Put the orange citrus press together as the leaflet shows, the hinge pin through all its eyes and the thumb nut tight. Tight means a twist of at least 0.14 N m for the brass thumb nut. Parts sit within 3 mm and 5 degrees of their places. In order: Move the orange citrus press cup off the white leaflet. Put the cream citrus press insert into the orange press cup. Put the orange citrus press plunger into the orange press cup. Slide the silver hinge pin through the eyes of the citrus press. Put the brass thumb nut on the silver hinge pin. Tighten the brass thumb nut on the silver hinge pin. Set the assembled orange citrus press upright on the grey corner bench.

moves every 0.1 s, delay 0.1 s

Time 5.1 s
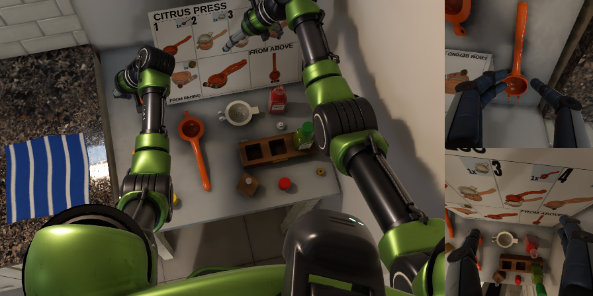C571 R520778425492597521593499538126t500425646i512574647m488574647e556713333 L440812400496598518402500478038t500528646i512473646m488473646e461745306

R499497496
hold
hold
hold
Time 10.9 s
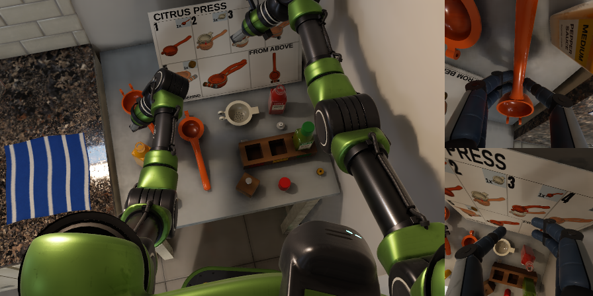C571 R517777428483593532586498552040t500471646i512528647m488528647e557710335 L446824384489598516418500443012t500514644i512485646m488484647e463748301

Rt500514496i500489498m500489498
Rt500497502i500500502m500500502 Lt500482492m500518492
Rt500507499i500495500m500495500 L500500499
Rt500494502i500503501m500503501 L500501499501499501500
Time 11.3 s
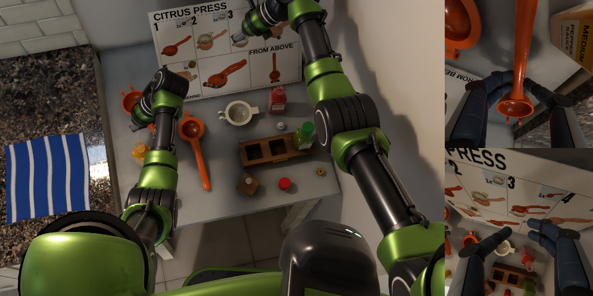C571 R517777428483593532586498552023t500481643i512521645m488521645e557710335 L446825384489598516418500443012t500514644i512485646m488484647e463748301

Rt500496501 L500503499502499501500
Ri500503501m500503501 L500505499
Rt500497501 L500506498502500501500
L499505499503500501500
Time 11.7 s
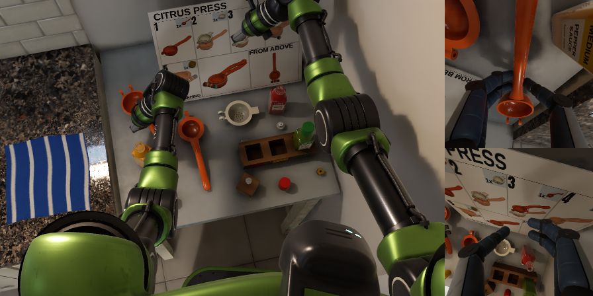C571 R517777428483593532586498552030t500476645i512523646m488523646e557710335 L446826384488598517418500443012t500514644i512485646m488484647e463748301

L499505499
L499505499503500500500
L500506499
L500506499502500501500
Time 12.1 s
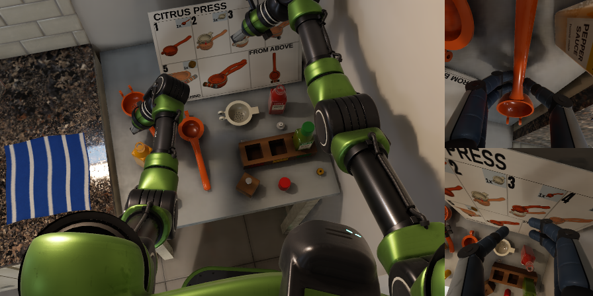C571 R517777428483593532586498552032t500475645i512524647m488524647e557710335 L446828384488597520418501443012t500514644i512485646m488484647e463748300

L500505499
L501505499
L501504499t500483493m500519492
L501503499
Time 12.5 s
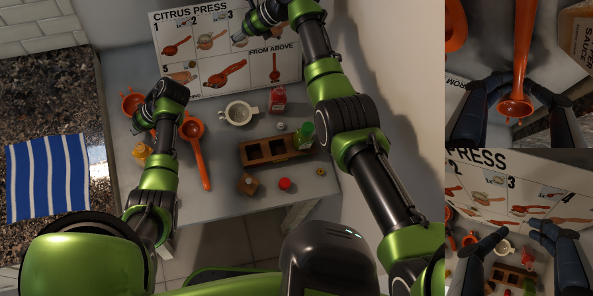C571 R517777428483593532586498552032t500475645i512524647m488524647e557710335 L445831384487597521418501443012t500514644i512485646m488484647e463748300

hold
L500501498
L500498499
hold
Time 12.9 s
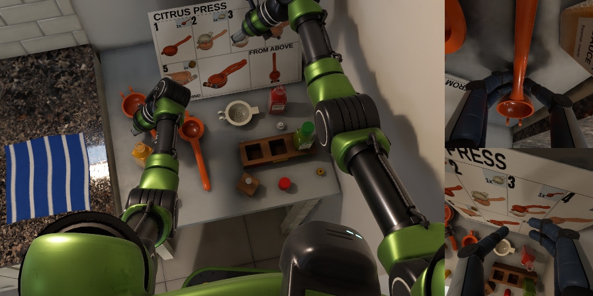C571 R517777428483593532586498552032t500475645i512524647m488524647e557710335 L446832384487597521418501443012t500514644i512485646m488484646e464748301

hold
hold
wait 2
L500499498t500490496i500510496m500510496
Lt500499500i500501500m500501500
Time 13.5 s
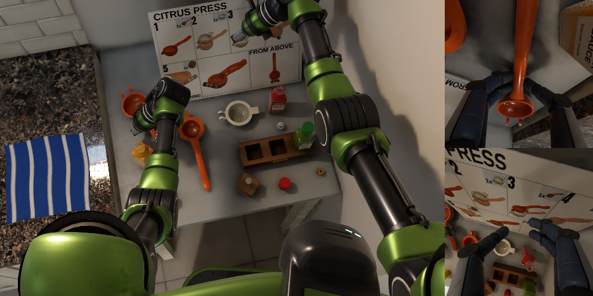C571 R517777428483593532586498552032t500475645i512524647m488524647e557710335 L445831384487597521418501443012t500514645i512486646m488484646e463748301

Lt500501500i500499500m500499500
Lt500502500i500497500m500497500
Lt500503500i500496500m500497500
Lt500507500i500493500m500493500
L501499499t500509500i500493500
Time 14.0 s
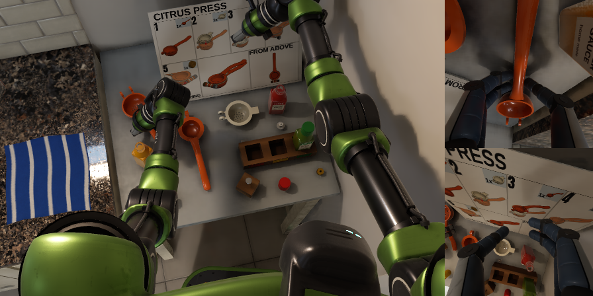C571 R517777428483593532586498552032t500475645i512524647m488524647e557710335 L445831384487597521418501443018t500517645i512483647m488481647e463748300

Lt500507500
hold
hold
hold
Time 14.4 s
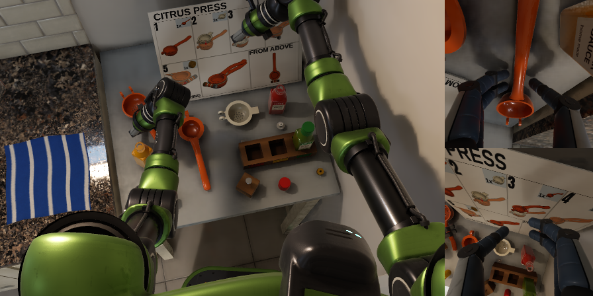C571 R517777428483593532586498552032t500475645i512524647m488524647e557710335 L446831384487597521418501443033t500526645i512476647m488475647e463748300

hold
L500498499
L500497499
L500492499
L500485498
L502476499500501500500
L505470500500503499500
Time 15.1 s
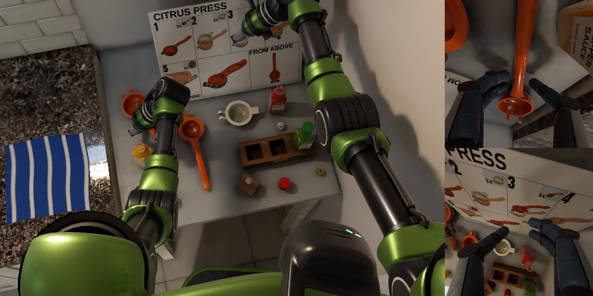C571 R517777428483593532586498552032t500475645i512524647m488524647e557710335 L445829384487597521418501443033t500526645i512476647m488475647e463748300

L511468502499508499500
L518472504498515498500
L527479506497522497500
L536487508496529496500
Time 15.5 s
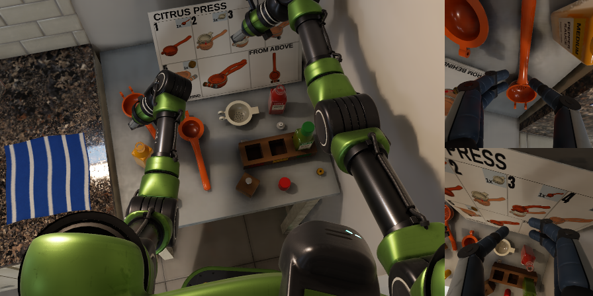C571 R517777428483593532586498552032t500475645i512524647m488524647e557710335 L449819385490597521413502450033t500526645i512476647m488475647e464750296

L542493510495533496500
L543496510494536497500
L543497510495536497500
L543498509495537498500
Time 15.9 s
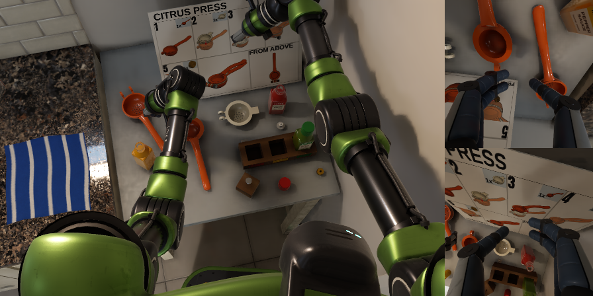C571 R517777428483593532586498552032t500475645i512524647m488524647e557710335 L460816388500598518402504480033t500526645i512476647m488475647e467750296

L542498508496537499500
L542498506497537500500
L542498503498537501500
L541497502498537502500
